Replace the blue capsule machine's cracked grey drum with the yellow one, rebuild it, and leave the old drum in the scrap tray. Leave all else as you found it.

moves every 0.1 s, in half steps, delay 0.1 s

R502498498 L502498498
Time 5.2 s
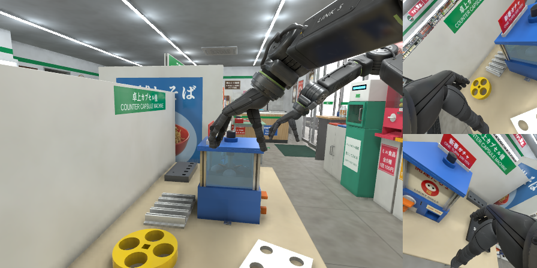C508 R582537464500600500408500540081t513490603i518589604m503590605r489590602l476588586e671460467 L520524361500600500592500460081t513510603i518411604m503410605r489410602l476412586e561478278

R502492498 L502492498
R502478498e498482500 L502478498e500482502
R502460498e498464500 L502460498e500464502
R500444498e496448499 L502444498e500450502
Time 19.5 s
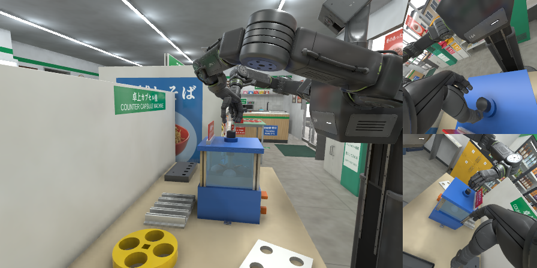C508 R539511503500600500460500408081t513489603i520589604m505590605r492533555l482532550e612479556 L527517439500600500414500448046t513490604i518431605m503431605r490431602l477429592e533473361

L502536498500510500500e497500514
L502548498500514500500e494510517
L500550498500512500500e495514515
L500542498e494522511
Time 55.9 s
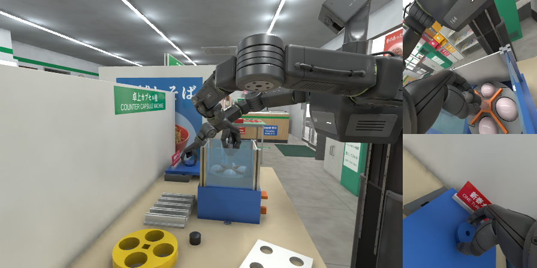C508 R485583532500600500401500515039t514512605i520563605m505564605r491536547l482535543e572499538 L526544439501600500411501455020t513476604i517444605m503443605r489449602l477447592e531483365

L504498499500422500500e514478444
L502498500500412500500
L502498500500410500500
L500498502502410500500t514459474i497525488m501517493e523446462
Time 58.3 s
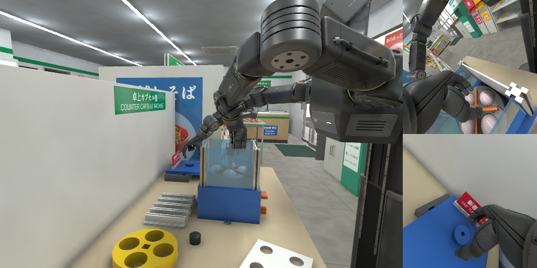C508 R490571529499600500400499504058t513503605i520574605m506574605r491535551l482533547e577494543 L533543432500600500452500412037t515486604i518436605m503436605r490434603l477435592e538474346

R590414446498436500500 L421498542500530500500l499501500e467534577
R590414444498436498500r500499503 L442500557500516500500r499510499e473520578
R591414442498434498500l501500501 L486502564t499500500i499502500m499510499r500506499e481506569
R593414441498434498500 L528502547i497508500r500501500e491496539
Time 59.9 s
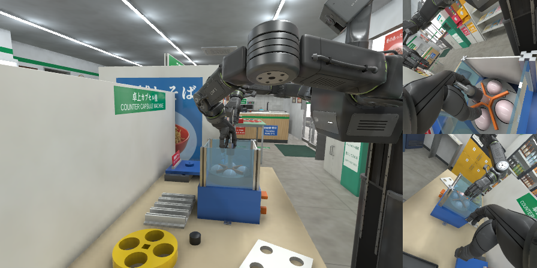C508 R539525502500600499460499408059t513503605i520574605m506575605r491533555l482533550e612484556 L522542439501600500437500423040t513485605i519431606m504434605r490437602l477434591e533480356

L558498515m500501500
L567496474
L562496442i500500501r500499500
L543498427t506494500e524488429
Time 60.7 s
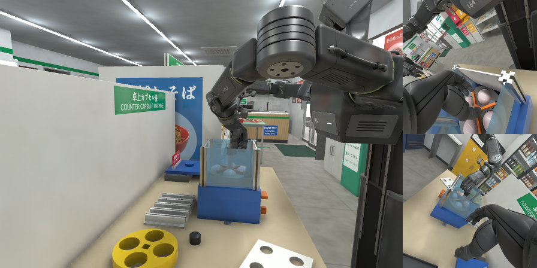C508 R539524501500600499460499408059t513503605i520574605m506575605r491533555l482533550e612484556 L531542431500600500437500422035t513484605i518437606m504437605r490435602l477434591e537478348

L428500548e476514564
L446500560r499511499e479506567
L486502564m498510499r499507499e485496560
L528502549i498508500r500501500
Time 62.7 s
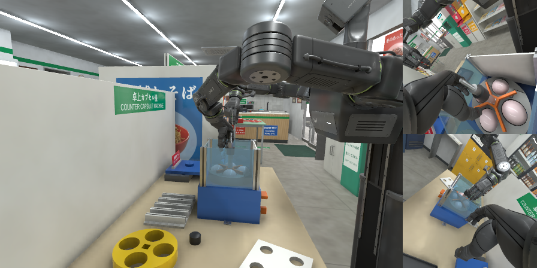C508 R539525501500600499460499408059t513503605i520574605m506575605r491533555l482533550e612484556 L522542442500600500437500422035t513485605i518437605m504437605r489437602l477434591e532479359

hold
hold
hold
R503498495
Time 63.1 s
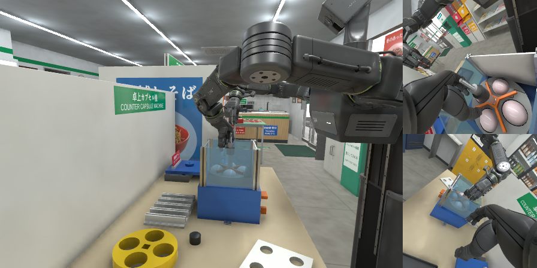C508 R538525501500600499460499408059t513503605i520574605m506575605r491533555l482533550e612484556 L522542442500600500437500422036t513485605i518437605m504437605r489437602l477434591e532479360

R504498493
hold
hold
hold
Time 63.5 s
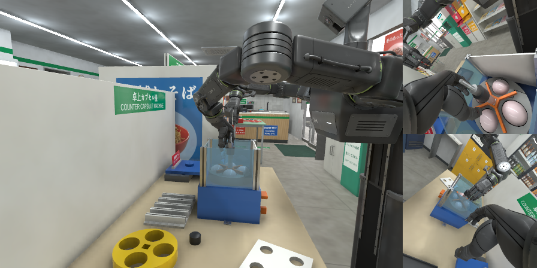C508 R539525501500600499460499408059t513503605i520574605m506575605r491533555l482533550e612484556 L522542442500600500437500422036t513485605i518437605m504437605r489437602l477434591e532479359

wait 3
L512498509
L525500518
L541500507
R502498498 L553500483
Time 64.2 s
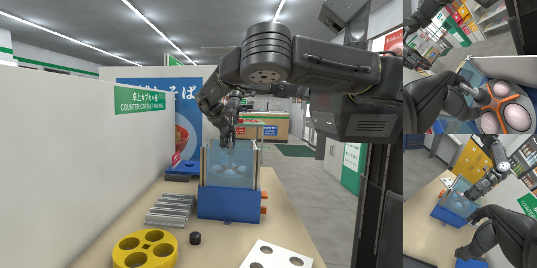C508 R538525501500600499460499408059t513503605i520574605m506575605r491533555l482533550e612484556 L525542444500600500437500422036t513485605i518437605m503437605r489437602l477434591e532479360

L556498451
L554498430e521490433
L533498425t509492500e523492433
L500498436t503496500e517502451
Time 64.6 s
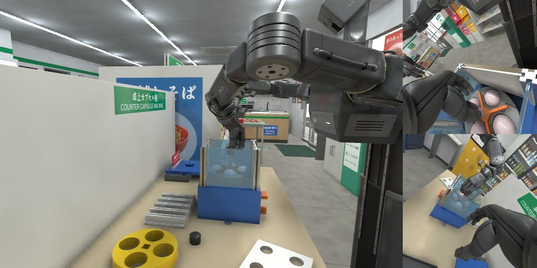C508 R538525501500600499460499408059t513503605i520574605m506575605r491533555l482533550e612484556 L533542437500600500437500422038t512487605i518437605m503437605r489437602l477434591e534477353

L463500471t500499500e503510488
R498500500 L441500507e488514526
L432500538e480512553
L433500555r499508500
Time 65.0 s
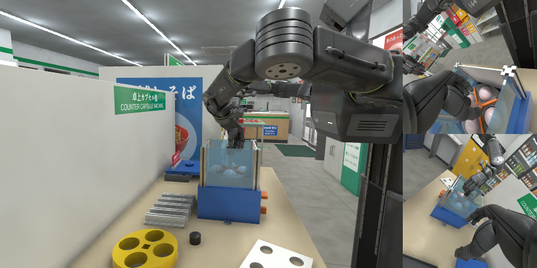C508 R539524500500600499460499408059t513503605i520574605m506575605r491533555l482533550e612484556 L529542433500600500437500423037t513485604i518437605m504434606r490427602l477434591e536478349

L465500564r500510499
L507502561m499509498r500503500
L545500530i499507499m500503499r500499500
L562496495i500502500m499500500e506484483
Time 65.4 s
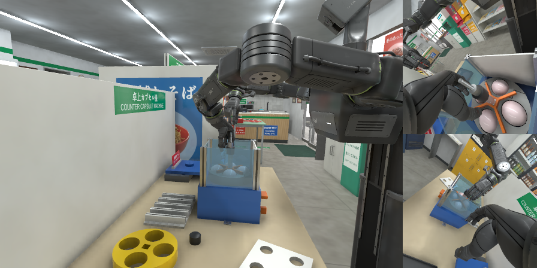C508 R538525501501600499460500408059t513503605i520574605m506575605r491533555l482533550e611484556 L523542443501600500437500422036t513485605i518436605m503437605r489437602l477434591e532480359

L563496457m500499500r500499500e515482452
L555498434i500499500e521486435
L530498427t507492500e523494433
L498498436e518504449
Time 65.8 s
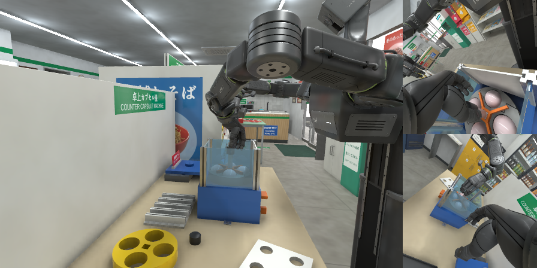C508 R539524501500600499460499408059t513503605i520574605m506575605r491533555l482533550e612484556 L533542437499600500437500422037t512487605i518437605m503437605r489436602l477434591e534477354

L464498469t501499500e503512486
L443500508e489516524
L432500538e480512553
L433500555r499508499
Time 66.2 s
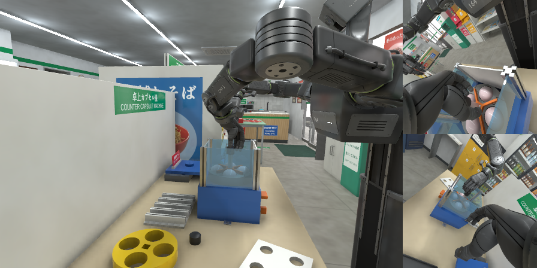C508 R539524500500600499460499408059t513503605i520574605m506575605r491533555l482533550e612484556 L529542433500600500437500423037t513485604i518436605m504434605r491427603l477434591e536478349

L463502564r499510499
L507502561i498506500m499509499r500503500
L546500531i498507500m500503500r500500501
L565496494i500502500m500500501r500499500e508480483
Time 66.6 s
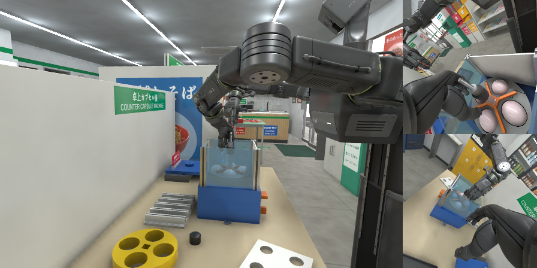C508 R538525501501600499460500408059t513503605i520574605m506575605r491533555l482533550e611484556 L523542443501600500437500422036t513485604i518436605m503437605r490437602l477434591e532479359

L565496457m500499500r500499500
L555498434i500499500
L530498429t507492500i500499500
L500498434t502496500
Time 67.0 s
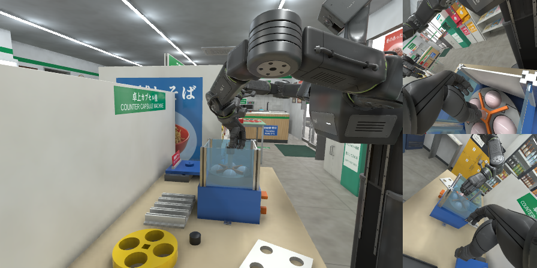C508 R539524501500600499460499408059t513503605i520574605m506575605r491533555l482533550e612484556 L533542437500600500437500422037t512487605i518437605m504436605r490436602l477434591e535476354

L486502454t500499500
L491504477
L507504504e496498509
L514504521e490496525
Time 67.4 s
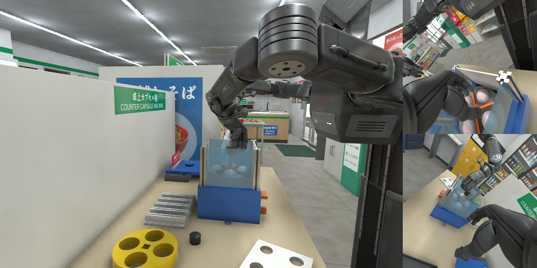C508 R539525501500600499460499408059t513503605i520574605m506575605r491533555l482533550e612484556 L532542431500600500437500422036t513485605i518436605m504436605r490436602l477433591e537477346

L487502540l500501501e481502547
L457500554500502500500e475514566
L455498545500524500500e477518567
L474500527502548500500e480524563
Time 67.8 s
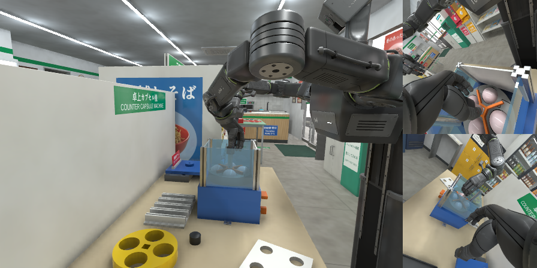C508 R539524500500600499460500408059t513503605i520574605m506575605r491533555l482533550e611484556 L529542437500600499436500423036t513485605i518436605m504436605r490436602l477434592e535477352

L492498508502566500500e483524560
L500498500502568500500e486522556
L503498497500548500500
L503500497500526500500
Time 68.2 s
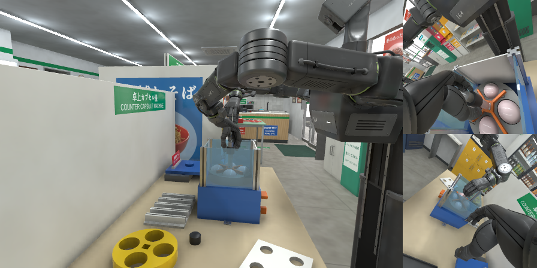C508 R539524501500600499460499408059t513503605i520574605m506575605r491533555l482533550e612484556 L527542440500600500414500450036t513485605i518436605m504436605r490436602l477434592e532481362

hold
hold
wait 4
Lt500495500i500505500m500505500r500506500l500504500
Lt500489500i500511500m500511500r500511500l500509500
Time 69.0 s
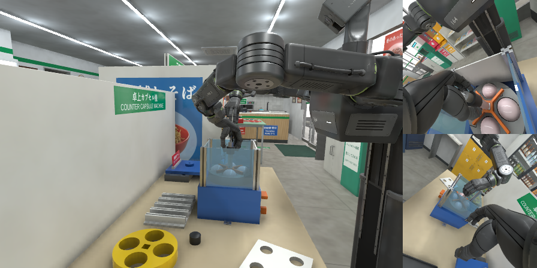C508 R539525501500600499460499408059t513503605i520574605m506575605r491533555l482533550e612484556 L527542440500600500410500456036t513485605i518436605m503436605r490436602l477434592e531482365

Lt500498500i500501500m500500501r500505500l500505499
Lt500492498i500503499m500500499r500504500l500505499
Lt501485496i500506498m500501499
Lt502481494i500509497m500505498
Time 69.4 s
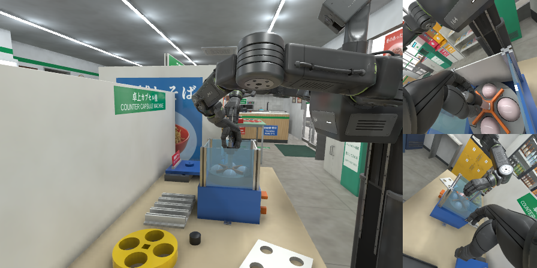C508 R539525501500600499460499408059t513503605i520574605m506575605r491533555l482533550e612484556 L527542439500600500410500456026t513480605i518441605m503441605r490444602l477442591e531482365

Le500508498
Lt501482494i499510497m500504499r500501500l500502500e499528494
Lt501483495i499511498e497552493
L504498499500498500500r500501500e498558489
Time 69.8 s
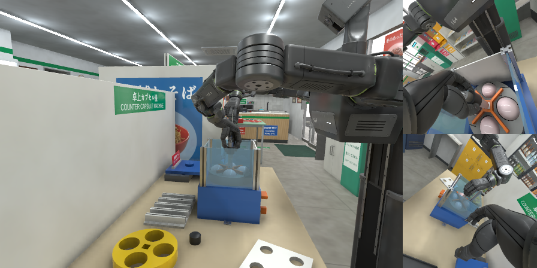C508 R538525501500600499460499408059t513503605i520574605m506575605r491533555l482533550e612484556 L526543439500600500410500456022t513477604i518442605m503443604r490446602l477444591e531483365

L504498499500466500500e503538468
L502498498500426500500
L502498498500392500500e519486422
L502498498500378500500
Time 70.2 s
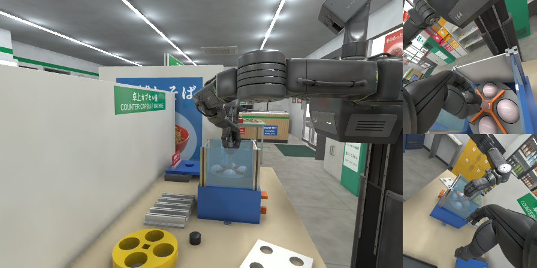C508 R538525501500600499460499408059t513503605i520574605m506575605r491533555l482533550e612484556 L526542439500600500419500442022t512477604i518443605m503443604r490447602l477445591e532490360

L502498498502374500500e528442428
L502498500502374500500
L502498500502380500500
L504498499502388498500e514440493
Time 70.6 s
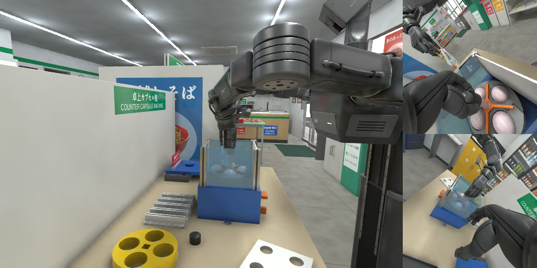C508 R539524500500600499460499408059t513503605i520574605m506575605r491533555l482533550e612484556 L526543439499600499478498403022t512477604i518442605m503443605r490447602l477445591e536481348

L505500497502390498500e504480501
L502498498502384500500
L500498500502376502500t504483495
L500498502503372503500e476514564
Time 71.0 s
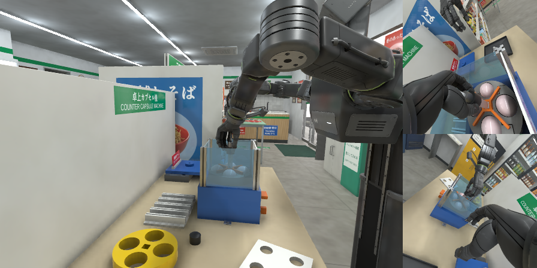C508 R539525501500600499460499408059t513503605i520574605m506575605r491533555l482533550e611484556 L527543439501600498542498409022t512476604i518442605m503443605r490447602l477445591e537475347

L500498502502370502500e476472597
L500498500502372502500e490424631
L500498500500372502500e508392657
L500498498498372502500e530384669
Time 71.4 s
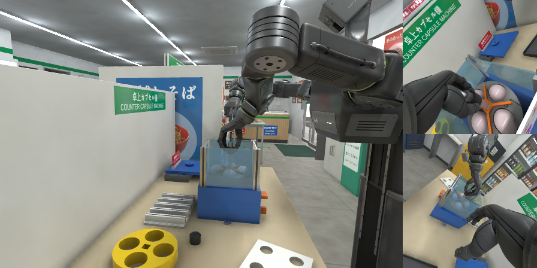C508 R538524500500600499460500408059t513503605i520574605m506575605r491533555l482533550e611484556 L527542440501600500592499461022t513476604i518442605m503443605r490447602l477445591e534472360

L498494498497388503500e543400649
L498488498497428503500e540428599
L501486496498466502500e528458549
L501488496e515478518
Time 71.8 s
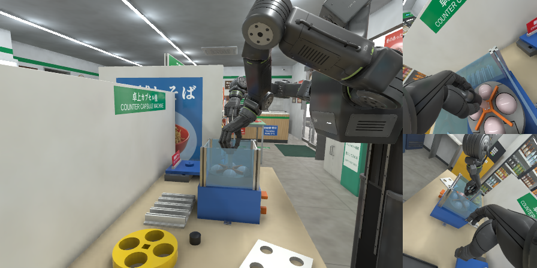C508 R539525501500600499460499408059t513503605i520574605m506575605r491533555l482533550e611484556 L527542440500600500597500523022t514476604i518442606m503443605r490447602l477445591e539455384

hold
Lt501484495
L502496498
hold
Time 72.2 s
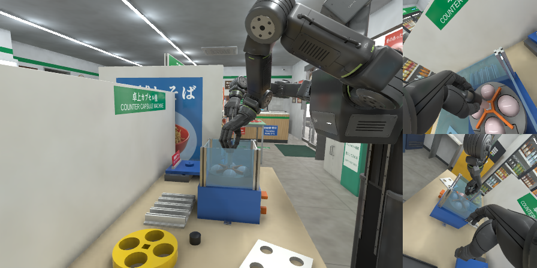C508 R538524500500600499460499408059t513503605i520574605m506575605r491533555l482533550e611484556 L527541439500600500596500528022t514476604i518442606m503443605r490447602l477445591e541452386

hold
hold
hold
hold
Rt500502500i500497500m500498500 L502476498500504500500e513476497
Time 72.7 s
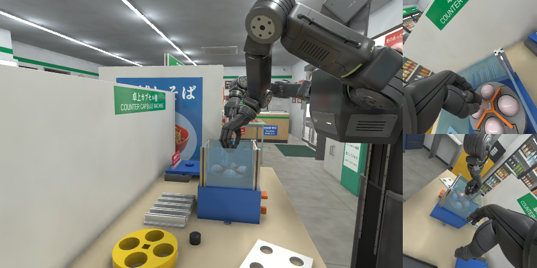C508 R539525501500600499460499408059t513503605i520574605m506575605r491533555l482533550e611484556 L527541439500600500596500528022t513476604i518442606m503443605r490447602l477445591e541452386

R501498494t500507500i500492500m500492500 L502450498500510500500e529452490
R498500471500496500500t500511500i500488500m500488500 L502416498502524500500e539434462
R493502441502494500500t500511500i500495500m500490500 L501392494502540500500e542436431
R484506404502490500500t500504500i500495500m500495500 L498382483502552500500e539448396
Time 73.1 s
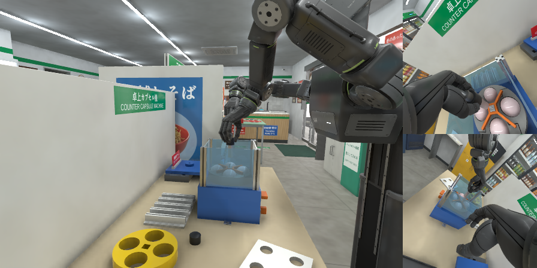C508 R538525499500600499461499408041t513511605i520565605m506565605r491533555l482533550e611483556 L527532440500600500598500520022t513476604i518442606m503443605r490447602l477445591e545445384

R477508380500488500500t500503500m500498500e408466471 L492388463502560500500e535470368
R474510365500486500500i499498500m500499500e394464460 L482416435502562500500e525506340
R473510361500484500500t501510498i499495499m500494498r500501499l501500499e386464450 L476448407502564500500e525534323
R474510359500484502500t500502500i500498500m500499500r500501500l501500500e384468440 L469488389500564502500t500484495
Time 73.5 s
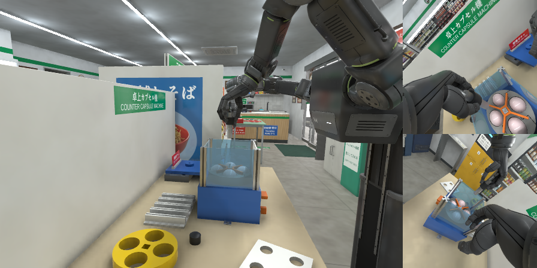C508 R534526480501600500467500405033t513516605i520562605m506562605r491533555l482533550e597478552 L525515433500600501599500486022t513476604i518442606m503443605r490447602l477445591e551439363

R476510358498484502500i500501500m500501500r500500501e386472430 L470524385500564502500
R476510359498484502500i500502501m500503501e389478418 L473562398500564500500e520608353
R477512362498486502500i500501500e393484411 L478588413502562500500e514636374
R478526376500484502500e403498411 L481606426502558500500e512642398
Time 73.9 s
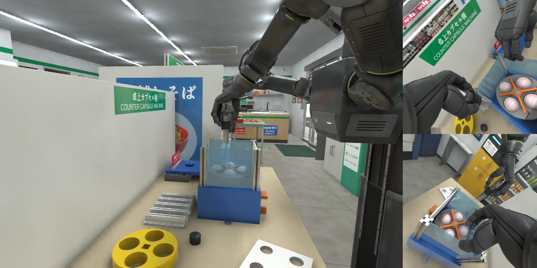C508 R530528456501600500477500403031t513518605i520562605m506561605r492534556l482533550e578473541 L520520415500600501587500450022t512476604i518442606m503442605r490447602l477445591e555451334

R482546396500486502500e418514418 L484614435502556502500e518634418
R488560432498488502500e443528444 L485618439500556502500e519610443
R497568467 L486618444500556502500e517592461
R500568492 L489620448500558502500e509576477
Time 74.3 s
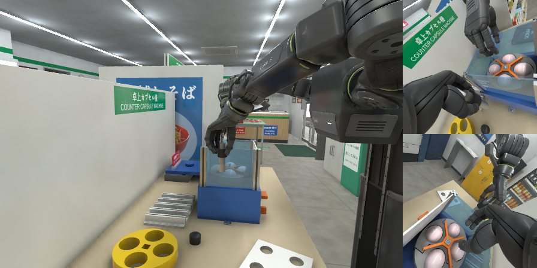C508 R527536439501600500484500401031t513518605i520561605m506562605r492534556l482533550e563474527 L516539404501600502565501424022t512476604i518442606m503442605r490447602l477445591e558474319

R502568500 L490622455500558502500
R502562502500500500500 L492624463502558502500
R502556502 L492624472502558502500
R502536502 L496616483502552502500t503485495i499512496m501505498
